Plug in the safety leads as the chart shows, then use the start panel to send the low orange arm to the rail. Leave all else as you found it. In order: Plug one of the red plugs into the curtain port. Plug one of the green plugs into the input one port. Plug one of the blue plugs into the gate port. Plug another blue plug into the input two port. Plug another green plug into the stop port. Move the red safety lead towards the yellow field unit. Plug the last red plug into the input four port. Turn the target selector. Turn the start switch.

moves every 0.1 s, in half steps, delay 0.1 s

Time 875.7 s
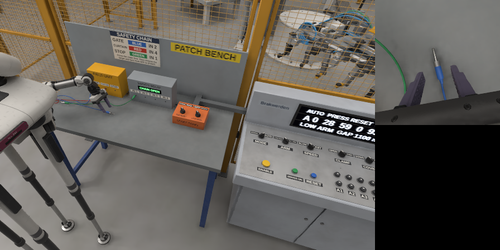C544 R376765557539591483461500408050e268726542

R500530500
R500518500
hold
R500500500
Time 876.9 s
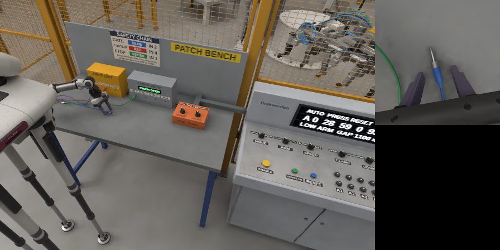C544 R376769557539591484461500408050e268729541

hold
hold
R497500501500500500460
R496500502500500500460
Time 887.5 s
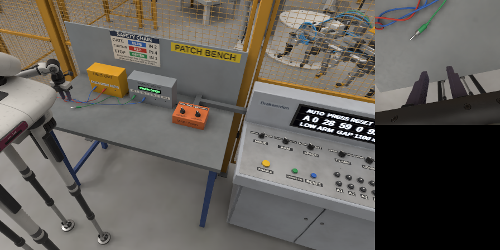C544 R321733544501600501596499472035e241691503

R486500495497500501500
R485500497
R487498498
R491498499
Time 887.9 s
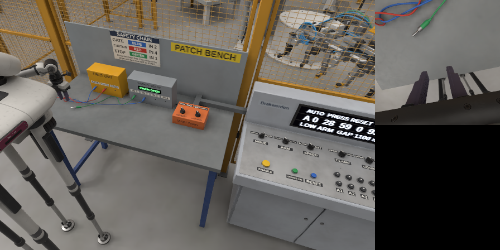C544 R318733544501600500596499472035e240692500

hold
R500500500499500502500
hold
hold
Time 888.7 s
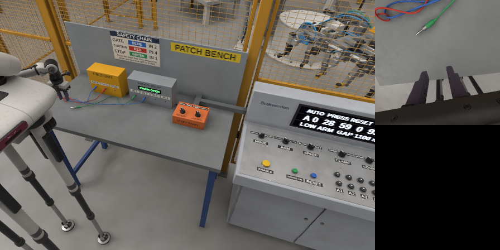C544 R318735546498600502599502488035e241688501

R505518528509440508500e524452511
R505520528510438510500e521470522
R505520528512436508500e519490532
R506520531512436508500e520494538
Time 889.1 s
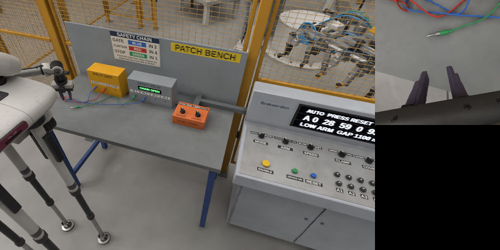C544 R319739551490599506595508531035e245683505

R504520529512436508500e521504544
R505520528510436510500e524500543
R505520528510436510500e526492540
R505520528510436510500e525504544
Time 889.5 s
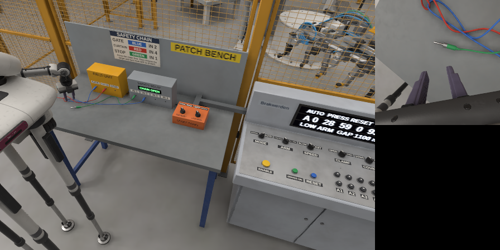C544 R320743557481598506571509570035e250682514

R506520526512438508500e524510543
R506522526512438508500e529500539
R505524525510436510500e532484534
R505526525510436510500e535484534
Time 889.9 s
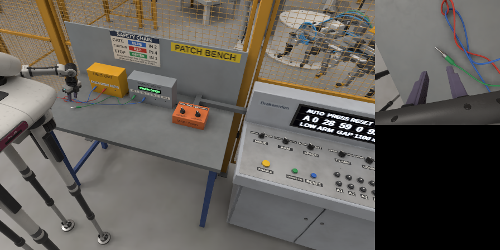C544 R321747563473596503533507594035e256682522

R505532525510438507500e535492534
R506538523510444507500
R505544518508456506500
R505544511505470503500
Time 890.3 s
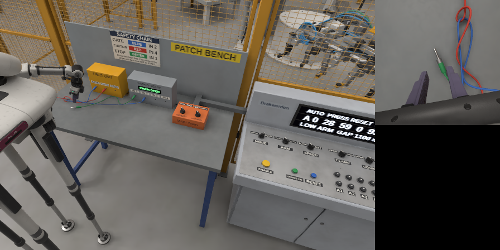C544 R322755567468595497494501600035e262681529

R502530504
R501512503502496501500
hold
hold
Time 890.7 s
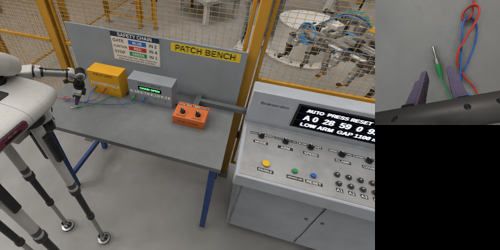C544 R323759568467594496487500599035e263683531

hold
R497514498
R494530498499498497500
R496540499
R497540501
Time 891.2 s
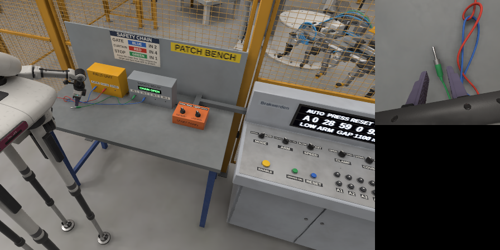C544 R322762568468595495486500599035e262686531

R498536499
R500528500
R500516500e501504503
Re500498500
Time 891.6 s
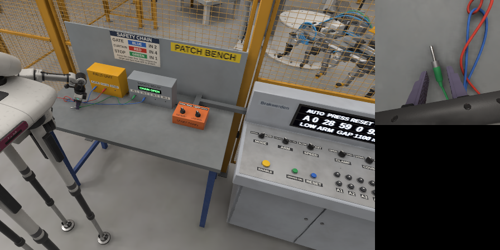C544 R322769568468595495486500599035e262689532

hold
hold
R500500500500500500466
hold
hold
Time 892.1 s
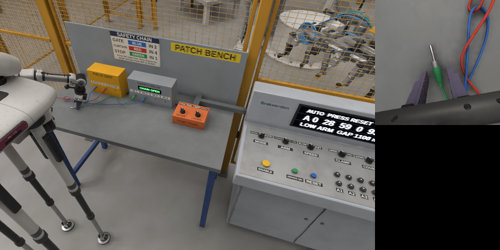C544 R322769568468595495486500599035e262689532

hold
hold
hold
R500490500
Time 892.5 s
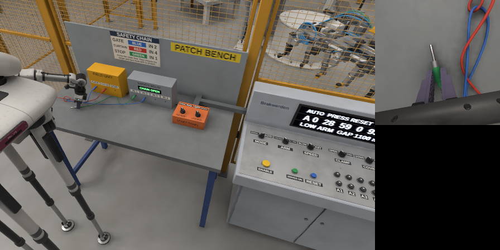C544 R322769568468595495486500599013e262689532

R500472500
R500448500
R502424501500504500500e504456481
R512418504500516500500
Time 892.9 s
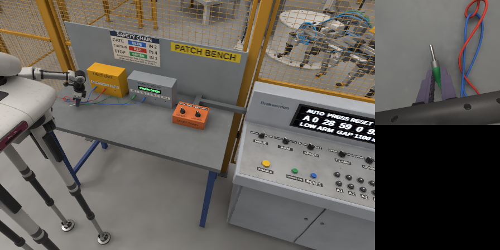C544 R322760568469595496487500599013e262684530

R528424509500534500500
R540446513500548500500
R546466515499556502500
R547484513499558502500
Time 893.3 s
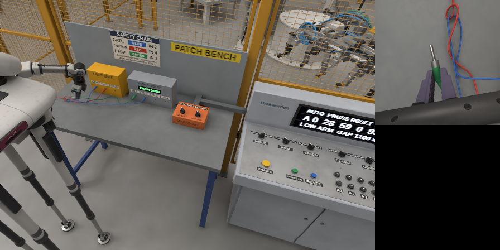C544 R329748570468595505517500599013e266679530

R547494513500558500500e519504518
R548498511501558498500e516504516
R550500512501558498500e515508517
R550500512500558500500e514512519
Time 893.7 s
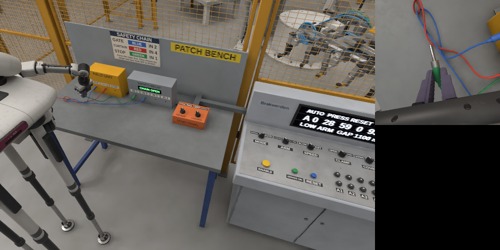C544 R339747572473595518555500583013e269680534

R550500512498558499500e512524521
R550500512498558499500e507542525
R550500512500556500500e506548526
R551500511500558500500e510534521
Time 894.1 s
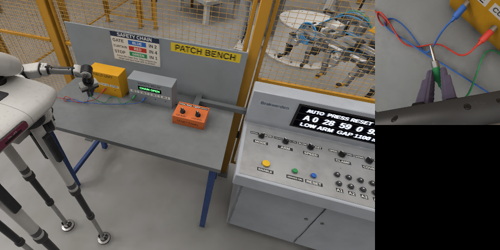C544 R349747575482595526584501555013e271687539

R551500511500558500500e511518515
R552500509501558498500e513516513
R551500511501558498500e508520513
R551504511500558500500e510520514
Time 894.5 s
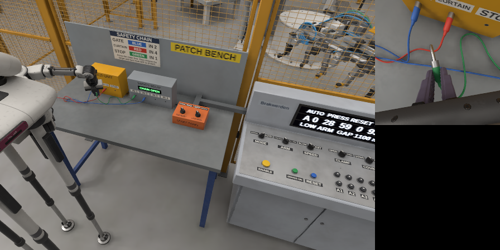C544 R359747577494595531599500516013e273691542

R553506515500558500500e516518516
R551516521500552500500
R547530530498544499500
R537538535498532499500
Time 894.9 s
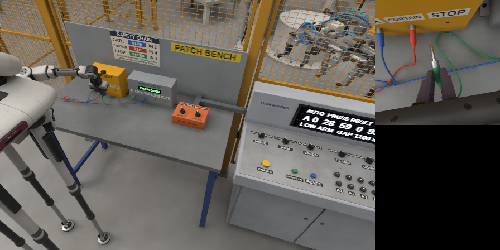C544 R369750581506595531598501480013e277696546

R522538532
R510526521
R503512509503500499500
hold
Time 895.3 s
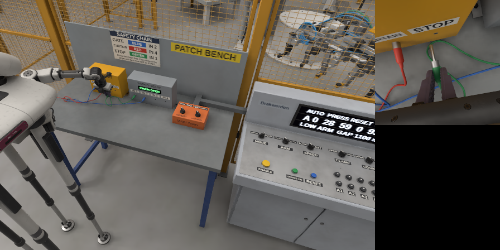C544 R373756586508595530596500473013e279701548

hold
R512500504498502499500
R523500509
R523502516
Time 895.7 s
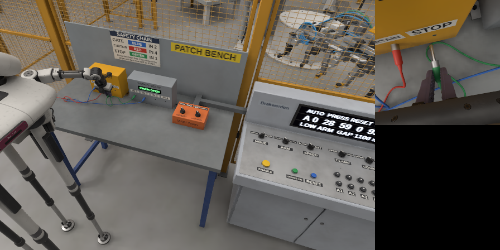C544 R375756587509595530596500472013e281701549

R514502519
R506500519e509498504
R505500518e508496503
R504500519e508496503
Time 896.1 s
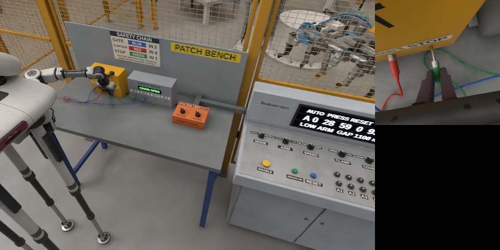C544 R377756590509595530596500472013e284701550

R505500521
R505500521
R507500522
R505500521
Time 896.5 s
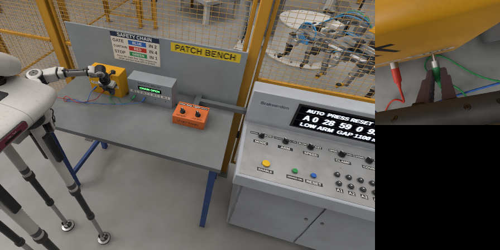C544 R378756593509595529596500472013e286701551

R506500526
R507502532
R507500532
R505500521
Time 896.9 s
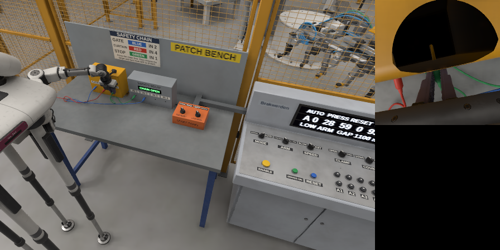C544 R379756596509595529596500472013e287702552

hold
R502500511
R499500504
R499500502
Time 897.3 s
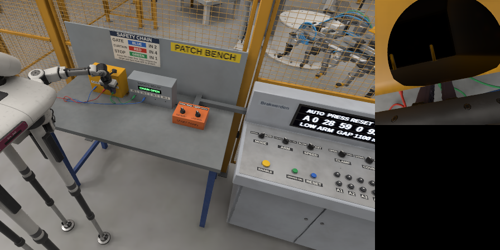C544 R379756596509595529596500472013e287702552

R498500499
hold
hold
R498498499500500500521
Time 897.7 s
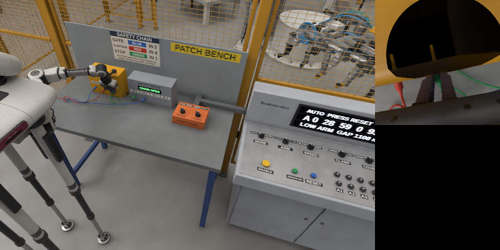C544 R379756596510595530596499471013e287702552

hold
hold
hold
hold
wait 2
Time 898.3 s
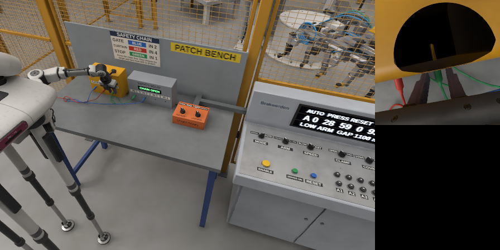C544 R378756596509595530596499472034e286702552

hold
R499482494500500500492
R494462488500498500500e496470492
R470444484500488500500e478462482
R438440484498478499500e459464472
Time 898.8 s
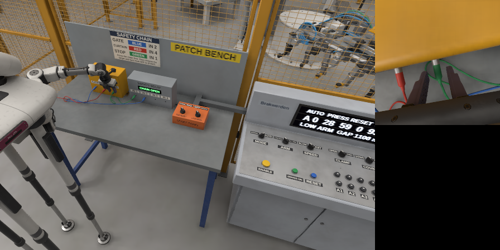C544 R377751595509595530596500473028e285698550

R402462491496464499500e435478460
R376488500496452499500e424492452
R364506504496444499500e423496447
R362508502496444499500e423498442
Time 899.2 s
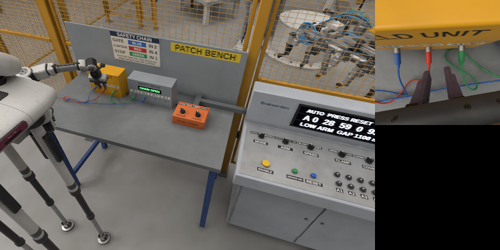C544 R357745593501595530600498500026e270695541

R362508502496444499500e427502440
R362508502496444499500e433504439
R362508502497444498500e439500436
R362506502496446499500e445500438
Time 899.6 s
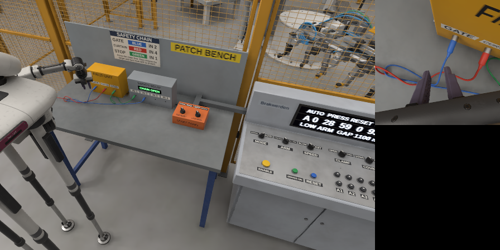C544 R329746594492596526592498539026e256695528

R364506501496446499500e453502441
R365508502496444499500e460502446
R364508501496444499500e462502445
R366508500496446499500e470502452
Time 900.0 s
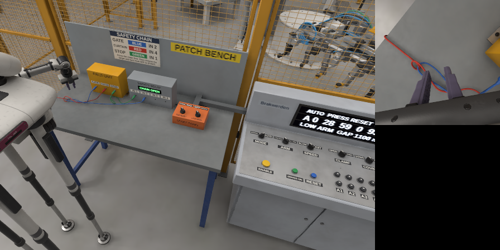C544 R301748594484597518570498571026e247696517

R376516500496450499500e476508461
R392526501496456499500e480512469
R427538501498470499500
R460542502500484500500
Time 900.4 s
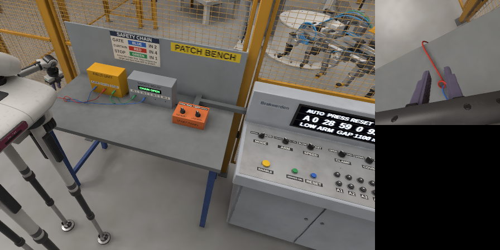C544 R277752594481598509543500590026e243698510

R486530500
hold
R500500500
R502500501500498500500
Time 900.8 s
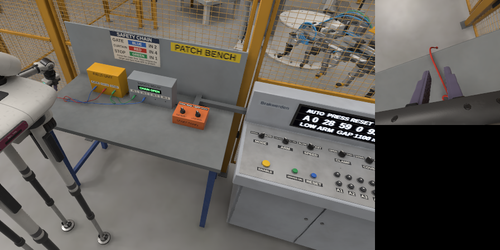C544 R273757594481598508539500592026e242700510

hold
hold
hold
R499508497499496497500
R499518497497488493500
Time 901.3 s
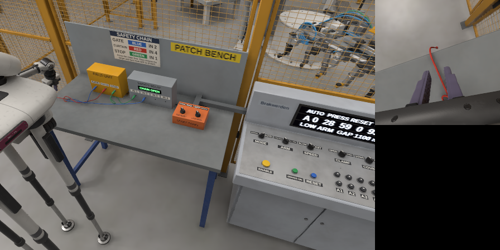C544 R274757594481598508538500592026e242701510

R501528496496482488500
R501534496496478488500
R501540496496480488500e497522501
R499542497497484491500
